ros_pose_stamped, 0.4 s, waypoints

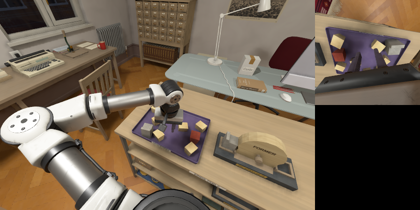R 602 69 138, 7 1 -100, -15 99 0, 38. Base. Camera 250 21 618, 70 19 -68, 26 -97 0
pose: {position: {x: 0.6021, y: 0.0691, z: 0.1379}, orientation: {x: -0.076, y: 0.996, z: 0.003, w: 0.036}}
gripper: {position: 0.0379}
base: {forward: 0.0000, left: 0.0000, turn_left: 0.000}

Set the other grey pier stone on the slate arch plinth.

pose: {position: {x: 0.6371, y: 0.1834, z: 0.1054}, orientation: {x: 0.011, y: 0.996, z: 0.000, w: 0.091}}
gripper: {position: 0.0549}
base: {forward: -0.0001, left: 0.0001, turn_left: 0.000}
